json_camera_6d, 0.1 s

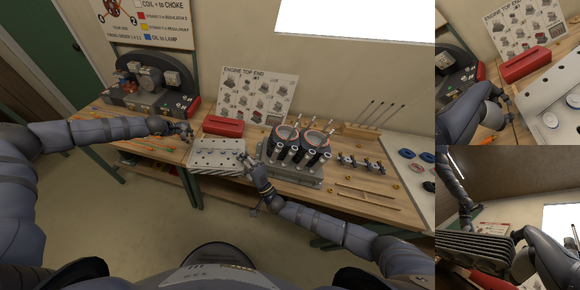R 96 68 623, -59 -52 62, -9 -72 -68, 40, tips 9 11 124, 23 64 124, 6 67 124, -10 43 56, -22 41 51. L -136 -25 711, 23 63 74, -26 77 -58, 5, tips 12 -33 124, 20 -62 126, 6 -44 74, -10 -40 66, -21 -39 59. Base. Head 2 49. Camera 608, 0 -65 -76
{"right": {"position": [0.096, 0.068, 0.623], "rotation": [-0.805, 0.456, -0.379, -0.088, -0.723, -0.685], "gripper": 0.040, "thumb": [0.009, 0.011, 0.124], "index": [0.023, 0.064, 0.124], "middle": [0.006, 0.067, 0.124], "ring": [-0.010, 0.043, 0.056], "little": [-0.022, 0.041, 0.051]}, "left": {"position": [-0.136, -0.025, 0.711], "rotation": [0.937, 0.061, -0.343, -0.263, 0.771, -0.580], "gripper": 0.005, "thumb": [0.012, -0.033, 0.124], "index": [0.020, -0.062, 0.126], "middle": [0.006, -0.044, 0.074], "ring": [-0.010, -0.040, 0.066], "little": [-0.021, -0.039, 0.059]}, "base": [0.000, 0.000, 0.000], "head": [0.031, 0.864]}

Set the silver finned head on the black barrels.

{"right": {"position": [0.095, 0.066, 0.619], "rotation": [-0.807, 0.454, -0.378, -0.081, -0.718, -0.691], "gripper": 0.025, "thumb": [0.020, 0.063, 0.106], "index": [0.022, 0.049, 0.119], "middle": [0.005, 0.054, 0.117], "ring": [-0.010, 0.044, 0.055], "little": [-0.021, 0.041, 0.051]}, "left": {"position": [-0.138, -0.023, 0.708], "rotation": [0.937, 0.043, -0.347, -0.250, 0.776, -0.578], "gripper": 0.011, "thumb": [0.013, -0.028, 0.124], "index": [0.018, -0.066, 0.126], "middle": [0.006, -0.044, 0.075], "ring": [-0.010, -0.041, 0.066], "little": [-0.021, -0.039, 0.059]}, "base": [0.000, 0.000, 0.000], "head": [0.031, 0.864]}
